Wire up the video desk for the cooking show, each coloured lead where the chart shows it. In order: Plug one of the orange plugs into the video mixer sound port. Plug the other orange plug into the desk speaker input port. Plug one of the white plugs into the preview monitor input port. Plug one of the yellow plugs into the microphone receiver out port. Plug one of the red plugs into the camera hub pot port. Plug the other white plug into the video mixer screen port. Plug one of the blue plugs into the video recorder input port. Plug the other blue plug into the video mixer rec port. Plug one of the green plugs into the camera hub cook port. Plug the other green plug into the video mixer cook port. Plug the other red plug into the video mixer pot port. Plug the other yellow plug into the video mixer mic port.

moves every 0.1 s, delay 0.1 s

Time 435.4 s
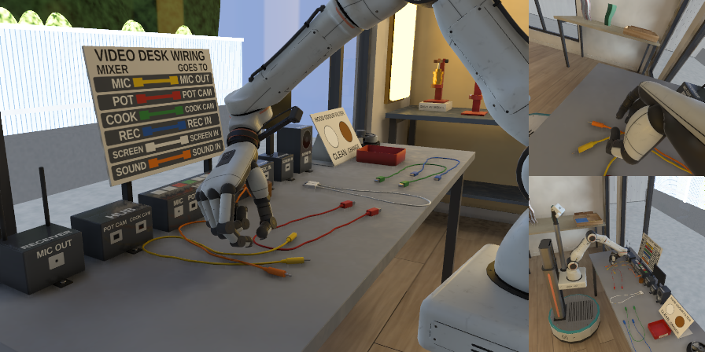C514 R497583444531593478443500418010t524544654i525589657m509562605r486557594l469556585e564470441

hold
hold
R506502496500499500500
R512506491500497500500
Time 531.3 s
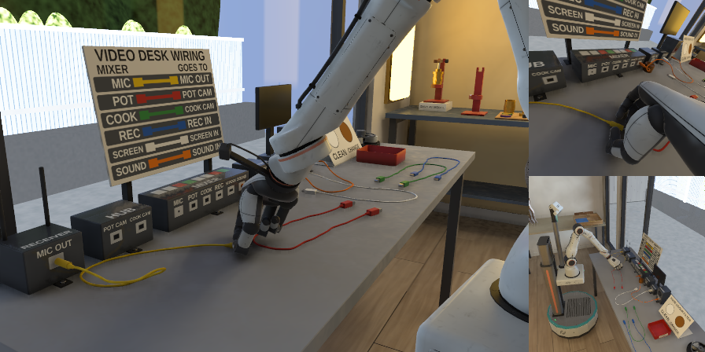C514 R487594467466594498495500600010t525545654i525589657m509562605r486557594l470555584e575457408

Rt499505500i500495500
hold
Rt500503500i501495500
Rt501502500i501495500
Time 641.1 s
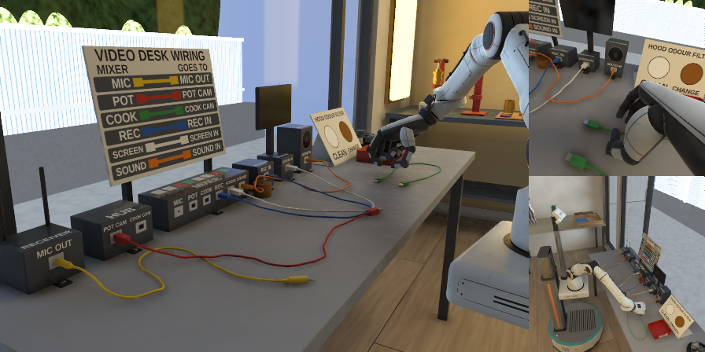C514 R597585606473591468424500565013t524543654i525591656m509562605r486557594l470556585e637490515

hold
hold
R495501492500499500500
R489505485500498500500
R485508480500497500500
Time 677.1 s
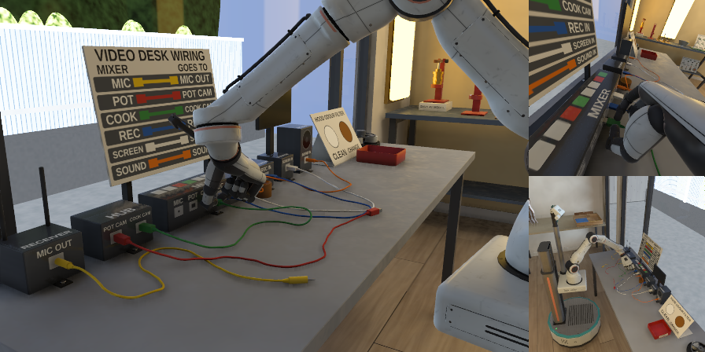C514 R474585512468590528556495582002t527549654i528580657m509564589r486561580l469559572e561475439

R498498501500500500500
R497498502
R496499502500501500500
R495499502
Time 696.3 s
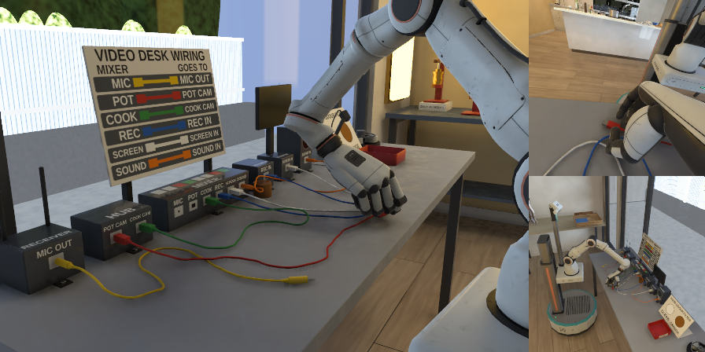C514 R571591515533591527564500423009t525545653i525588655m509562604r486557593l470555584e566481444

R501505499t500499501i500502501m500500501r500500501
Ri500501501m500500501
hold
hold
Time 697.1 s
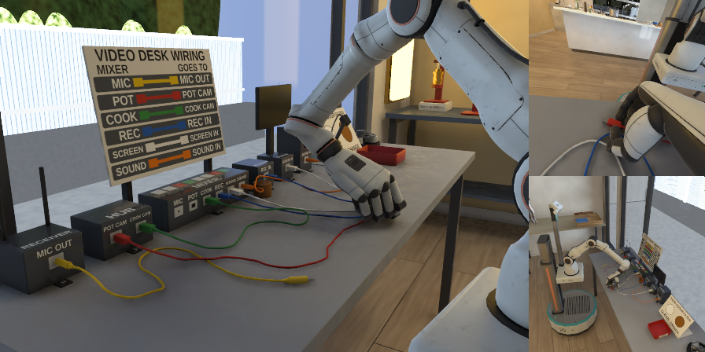C514 R571593515533591527564500423005t525548654i525586657m509562605r486557594l469556584e566482445

Rt500502500i501495500
Rt500498500i500499499
Rt500506497i501492496m500500498r500500498l501500499
Rt501514493i502485492m500499495r500500496l501501496
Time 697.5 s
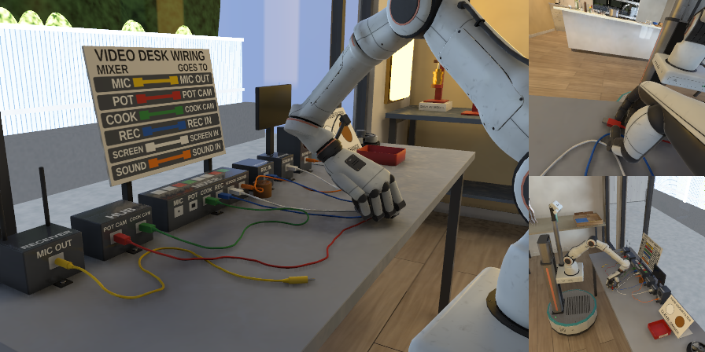C514 R571593515533591527564500423003t525548654i526583657m509562605r486557594l470556584e566482445

Rt503520491i504481490r500500496
Rt503519491m500500495r500500496l501501496
Rm500500495r500500496l501501497
Rt502520491i495483490r500500496l501501497
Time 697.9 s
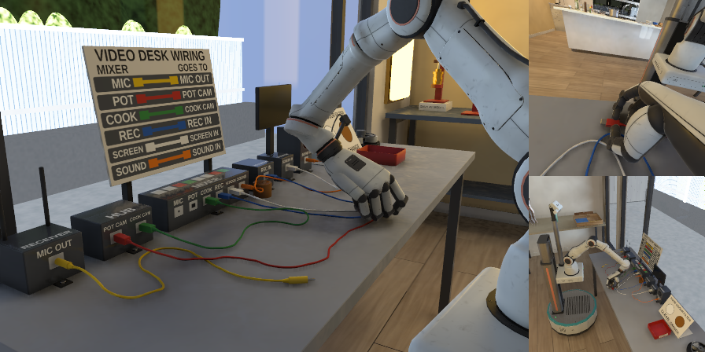C514 R571593515533591527564500423000t525550654i536579656m509561599r486557588l470557580e566482445

Rm500500496r500501496l500501497
Rm500500496r500501496l500500497
Rt502520490i494482490m500500496r499501496l500501497
Rt502518491i494483490m500500498r499500498l500500499
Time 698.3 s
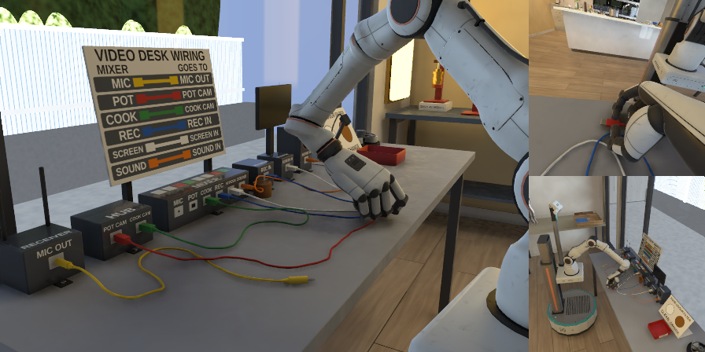C514 R571593515533591527564500423000t525550655i535580657m509561594r486558583l470558576e566482445

Rt501508495i491494495m500500505r500499503l501499502
R500500499t501497500i490506499m500500509r500499506l501498508
Rt502493501i497509499m500500509l500499506
Rt501492501i498509500m500500503r500500503l500500505
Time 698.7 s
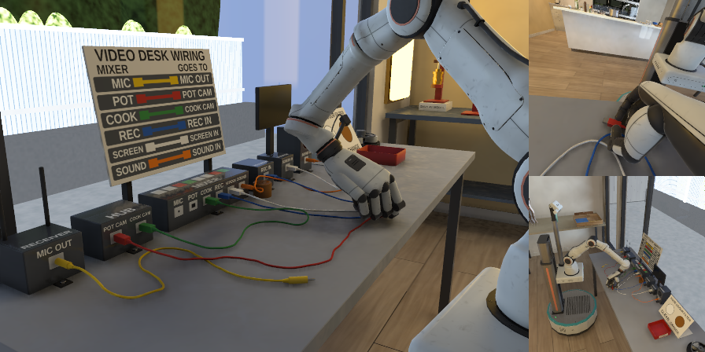C514 R571593515533591526564500423002t524549654i526584656m509561599r486557587l470556580e566482445

Rt501493501m500500503r500500503
Ri500502500m500500503r500500503l500500502
Rt500497500i500499500r500500503l500499502
Ri500499500m500501502r500500503
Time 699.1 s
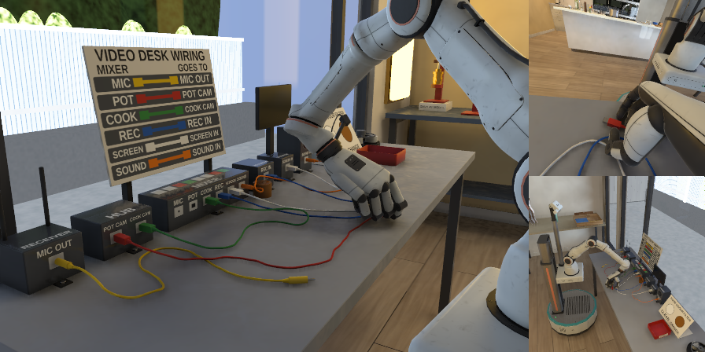C514 R571593515533591527564500423014t525541655i525591656m509561604r486557591l469556583e565482445

Rt499500500l501499501
Rr500501502
hold
Rt499501500
R501500499501499500500t499502500
R501501498501497500500
R501501497500497500500
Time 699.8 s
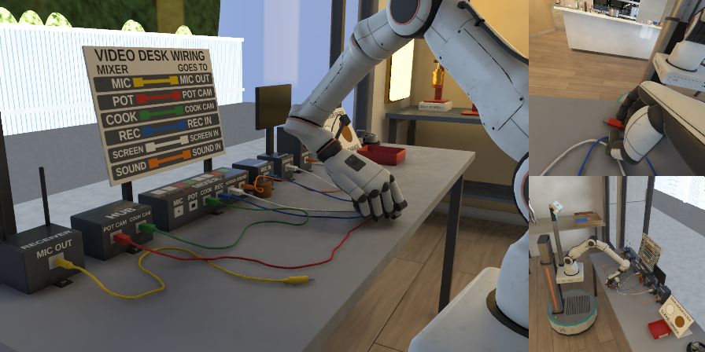C514 R571593515532591527564500424013t524542655i525590656m509561605r486557594l470555585e566481445

R501501498500498500500t499502500
Rt499502501
hold
hold
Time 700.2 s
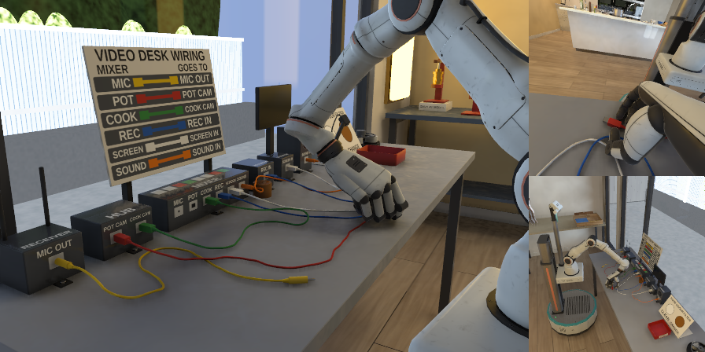C514 R571594515531590529567501426012t525543655i525590656m509561605r486557594l470555585e566480444

Rt499500500i500495500
Ri501495500
Rt500499499i501495500
Ri501495500
Rt499500500i500495500
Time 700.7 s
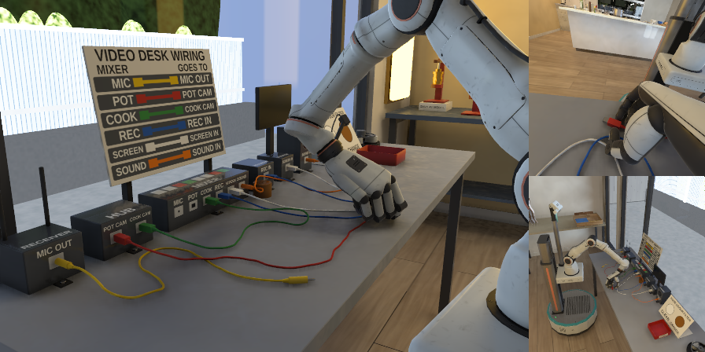C514 R571594514531591529567501426010t525542655i525586657m509561605r486557594l470555585e566480444

Ri500495500
Ri500495500
Ri501495500
Ri501495500
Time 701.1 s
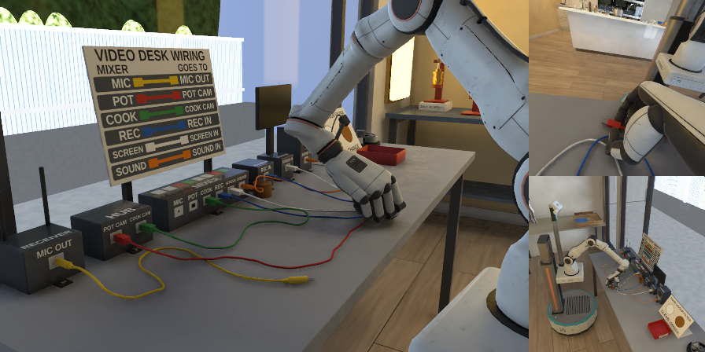C514 R571594514531591529567501426008t525542654i526580657m509561605r486557594l470555585e566480444

Ri501495499
Rt499506499i500496498r500500499
Rt501514496i502490494m500500497r500500496l500501497
Rt501522492i503483490m500499495l501500496
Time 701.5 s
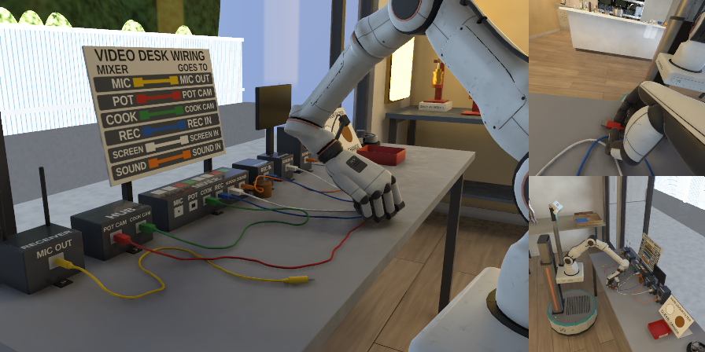C514 R571594514531591529567501426006t525542654i526576657m509561605r486557594l470555585e566480444

Rt502523491i504481488r500500496l501501496
Rm500500495r500500496l501501496
Rt502522491m500500495r499500496
Ri504480487r499500496l500501497
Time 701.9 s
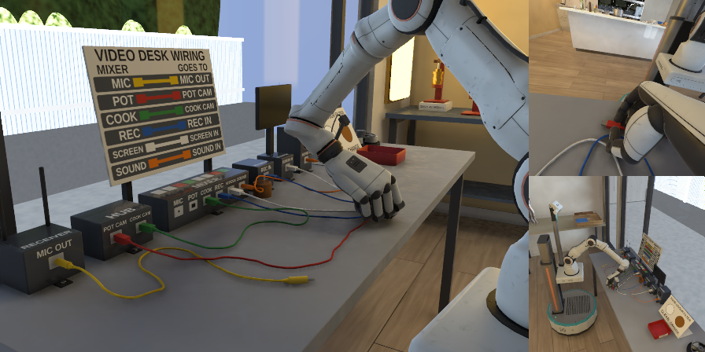C514 R571594514531591529567501426002t525545654i526576657m509561599r486557589l470556580e566480444

Rm500500496r500501496l500501497
Rm500500496r500501496l500501497
R501494499
R501483499500500500500m500501497r500501497l500501497
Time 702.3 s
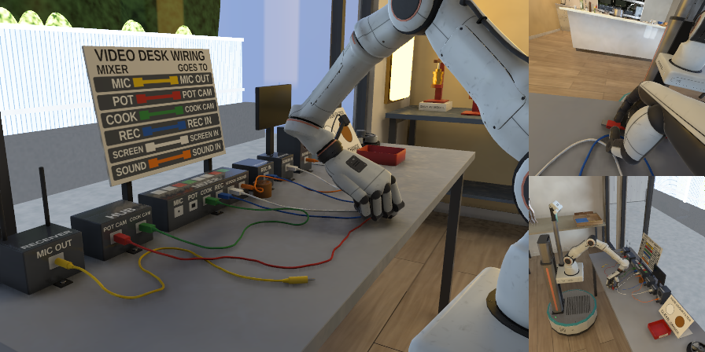C514 R571594514531591529567501426002t525545655i526577657m509561594r486558584l469558576e566480444

R500472499500496500500
R500466499500490500500t502522490i504479487m500502498r499502498l500501498
R498464499501486500500
R496465500500483500500m500502498r499502499
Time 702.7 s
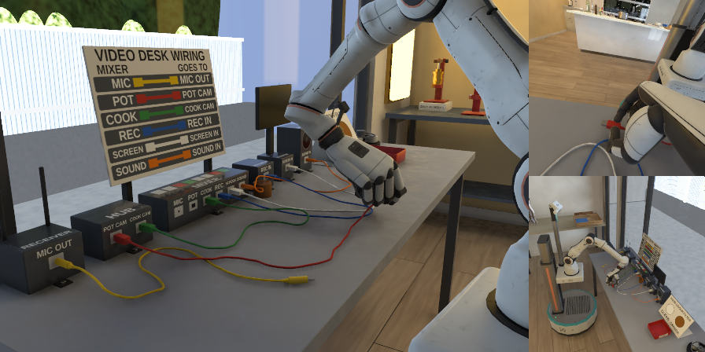C514 R571583514529591531572501431003t525546655i526577658m509562591r486559581l469559573e568474438

R491467500500482500500
R486471500500483500500
R480477500501483499500
R474483500501482499500
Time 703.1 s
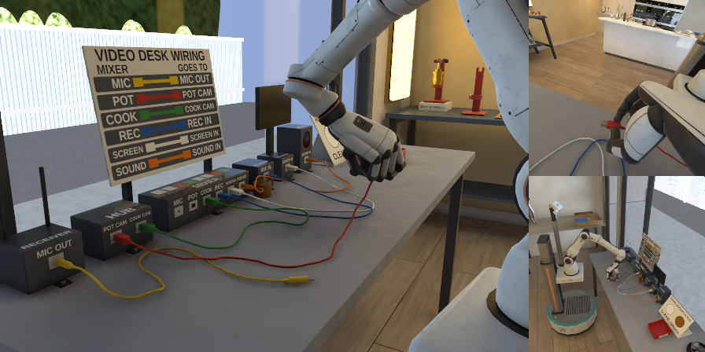C514 R567569515519591538588502452003t525546655i527577658m509564589r485560580l469559572e571465427

R470490500500482499500
R469496500500483500500
R469499499501482500500
R469499497501482500500
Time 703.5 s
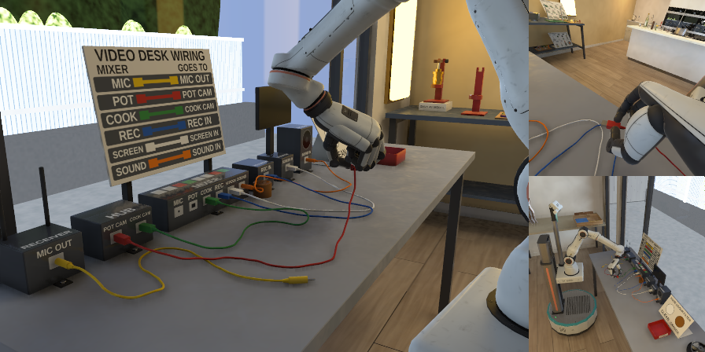C514 R553565515509590542597501478003t524546655i527577658m509564589r485560580l469559572e570463420

R468499496501482501500
R469499494500482501500
R470498493500482501500
R470499492501482501500
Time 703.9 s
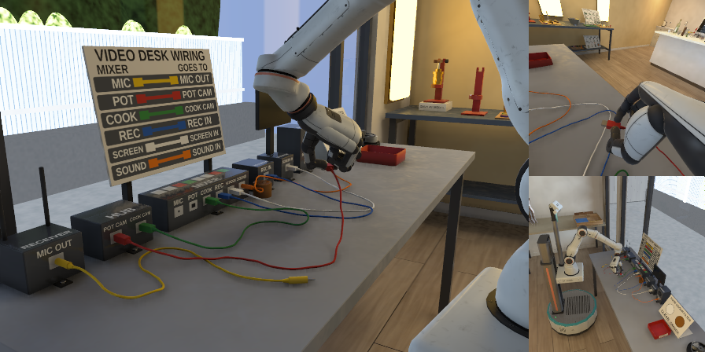C514 R539565514498590543600500505003t524546655i527577658m509564589r485560580l469559572e569461415

R470499491501482501500
R471499490500482501500
R471499489500482501500
R471499489500482501500
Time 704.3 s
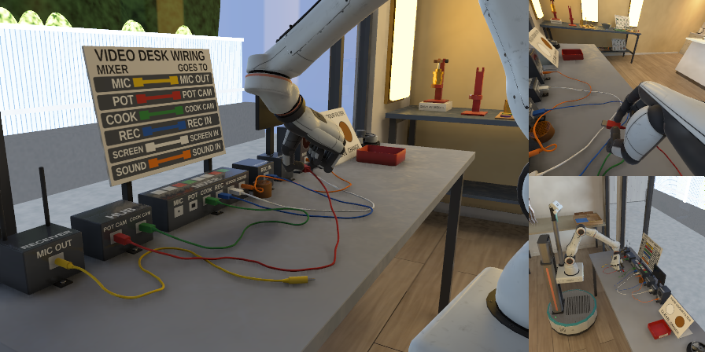C514 R524565510486590542595500532003t524546655i527577658m509564589r485560580l469559572e570459410

R470498489500482500500
R471499490501482501500
R471499490501481501500
R471499490500481501500
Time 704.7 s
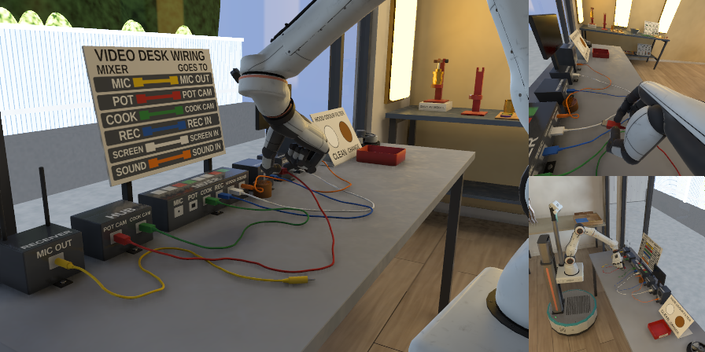C514 R510565506475590537583499556003t524546655i527577658m509564589r485560580l469559572e571458406

R470499489500482501500
R470499489500482501500
R470499490500482501500
R471501491500482501500
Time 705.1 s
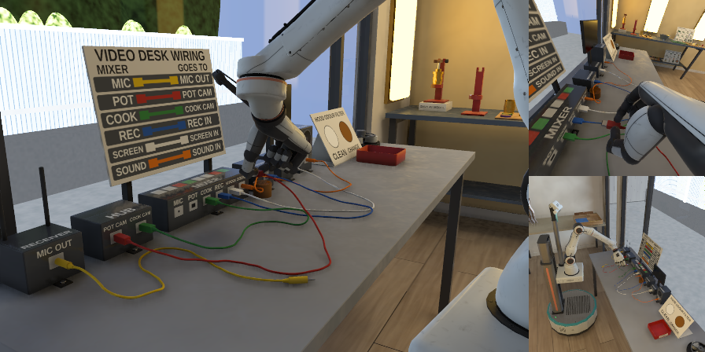C514 R496565501466589529564499577003t524546655i527577658m509564589r485560580l469559572e572457404

R472506492500482501500
R474512494499481502500
R478518497499483502500
R485523500499486501500
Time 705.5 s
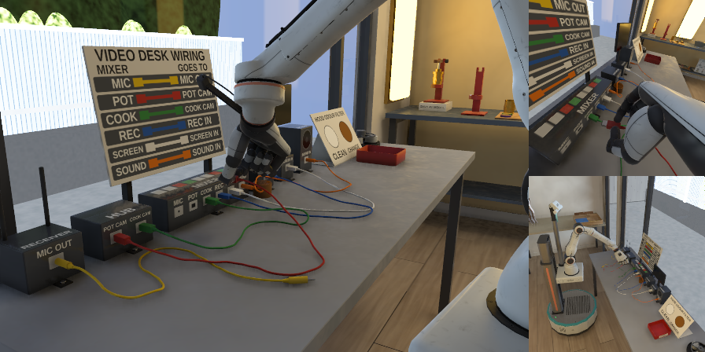C514 R483568497459589519541499591003t524546655i527577658m509564589r485560580l469559572e570457404

R491525502500490501500
R495522503
R498515502500499501500
hold
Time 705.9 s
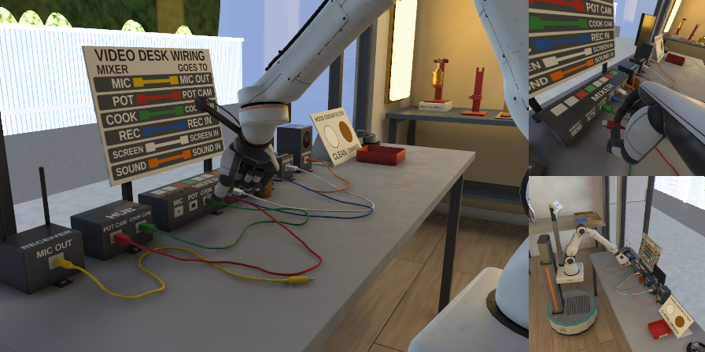C514 R477578497457589512526500597003t524546655i527577658m509564589r485560580l469559572e566460409

hold
hold
hold
hold
hold
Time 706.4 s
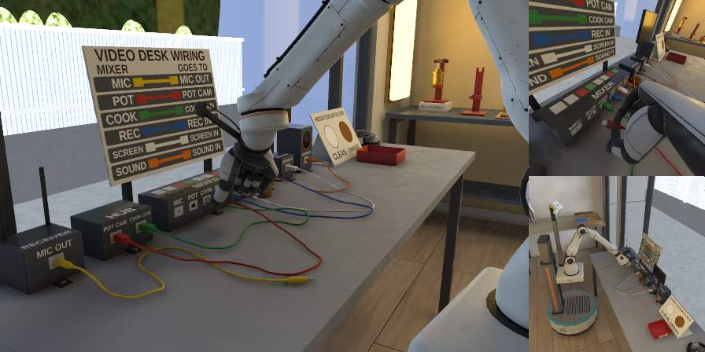C514 R477580497456589512526500597003t524546655i527577658m509564589r485560580l469559572e565461409

R502499501
hold
hold
hold
R499501500500504500500
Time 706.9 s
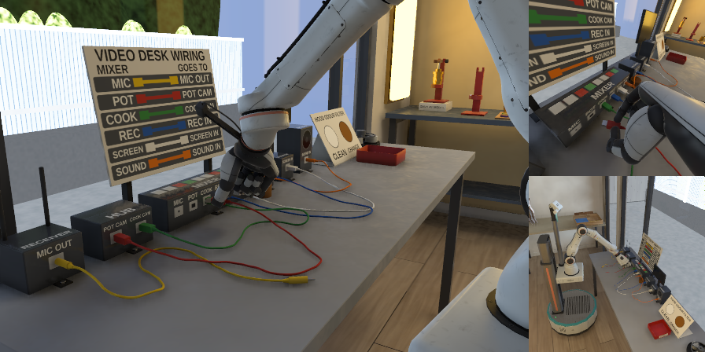C514 R477580497456589512526500597003t524546655i527577658m509564589r485560580l469559572e565461410

R496503500501509499500
R494505500501513499500
R492506500502515499500
R492506501502515498500
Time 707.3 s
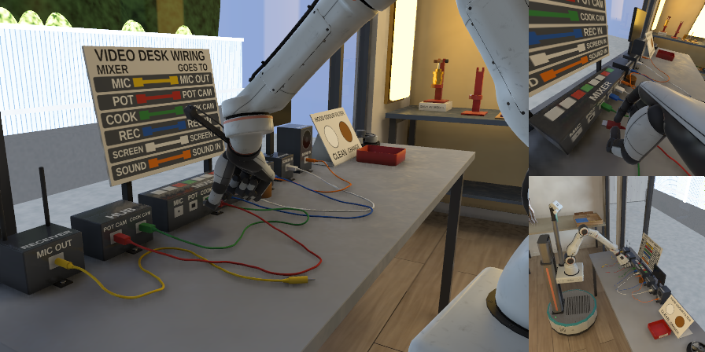C514 R475581498459589519540499592003t524546655i527577658m509564589r485560580l469559572e561463410

R491506501502515498500
R492505502501515498500
R492504502501513499500
R492502503501509499500
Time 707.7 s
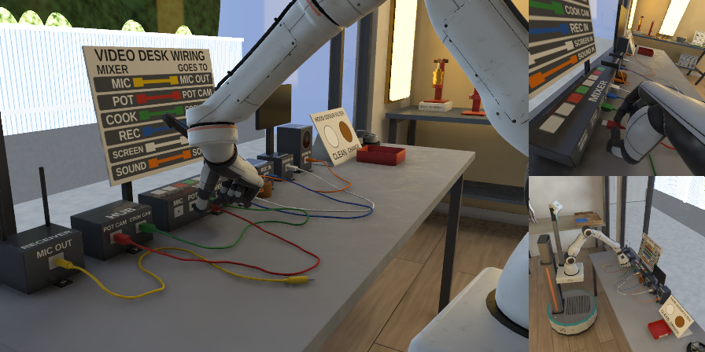C514 R472584499467590529560496580003t524546655i527577658m509564589r485560580l469559572e550469412

R493501503
R497500502500502500500
hold
hold
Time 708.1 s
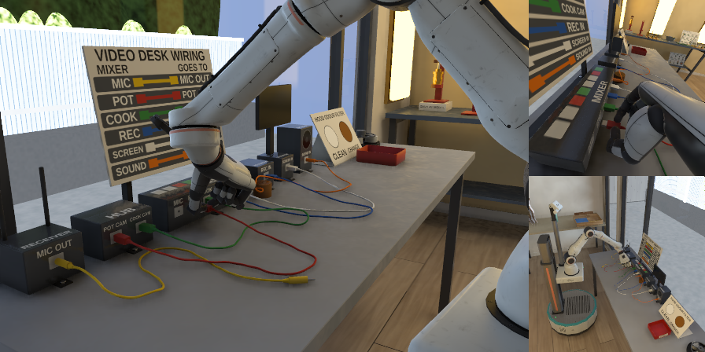C514 R469585501470590531565495576003t524546655i527577658m509564589r485560580l469559572e545473413

hold
R499499501501499500500
R497499503
R497499503500499500500
R498499502
